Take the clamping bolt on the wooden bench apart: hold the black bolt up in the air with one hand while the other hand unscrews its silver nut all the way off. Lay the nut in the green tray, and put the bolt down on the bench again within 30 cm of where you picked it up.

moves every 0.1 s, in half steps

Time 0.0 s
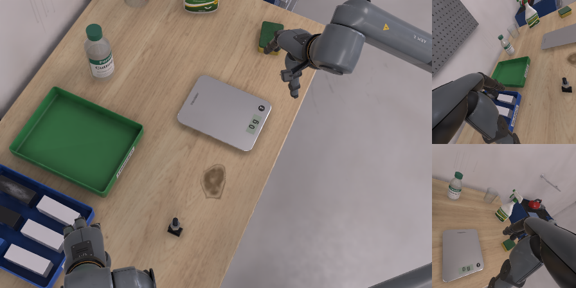C563 R550725408500600500464500593096t517487622i529606624m506607625r482607621e646701380 L461744311500600500535500406096t517513622i529394623m506393625r482393621e497756230

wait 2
Lr501511501
Lr504542495
Lr505562468
Lr503550450
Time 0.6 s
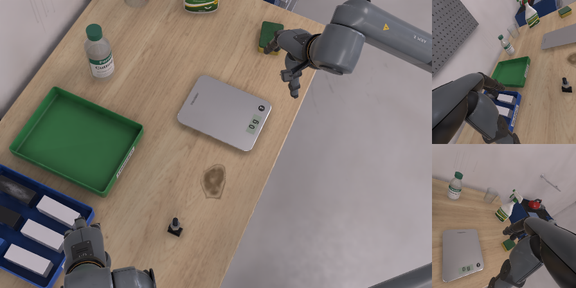C563 R550725408500600500464500593096t517487622i529606624m506607625r482607621e646701380 L461744311500600500535500406096t517513622i529394623m506393625r486438613e497756230

Lr501522458
Lr500504480
Lr500501493
Lr500499495
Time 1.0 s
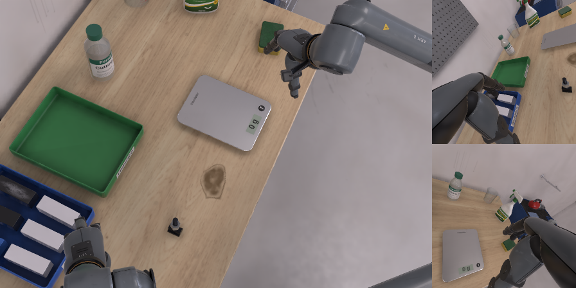C563 R550725408500600500464500593096t517487622i529606624m506607625r482607621e646701380 L461744311500600500535500406096t517513622i529394623m506393625r487461570e497756230

hold
Rr501490501
Rr504458495
Rr505437468
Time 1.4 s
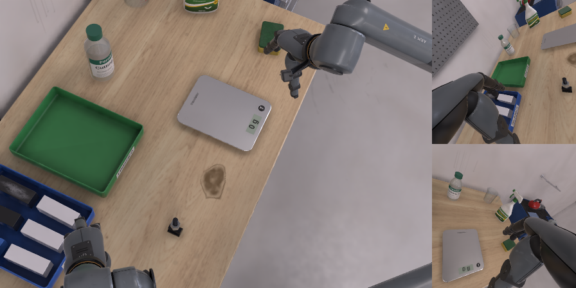C563 R550725408500600500464500593096t517487622i529606624m506607625r484589622e646701380 L461744311500600500535500406096t517513622i529394623m506393625r487459567e497756230

Rr503450449
Rr501479455
hold
Rr500500493
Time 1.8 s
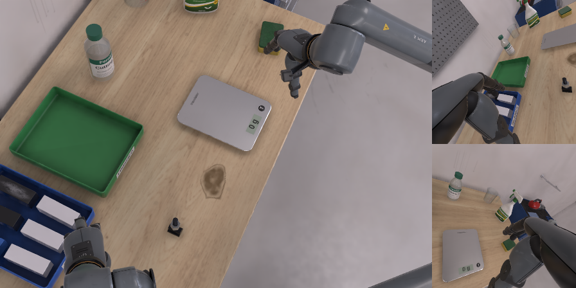C563 R550725408500600500464500593096t517487622i529606624m506607625r487540569e646701380 L461744311500600500535500406096t517513622i529394623m506393625r487459567e497756230

Lm500501500
R496504493490508501500t500506502i499494501m500494500r500500499 L508506506500510500500t500494502i499506501m500506500
R491510484471522503500t500511502i499489501m500488500 L520516517500524500500t500489502i499511501m500512500
R484516476455536504500t500512501i499489500m500488500 L532526528500538500500t500488501i499511500m500512500
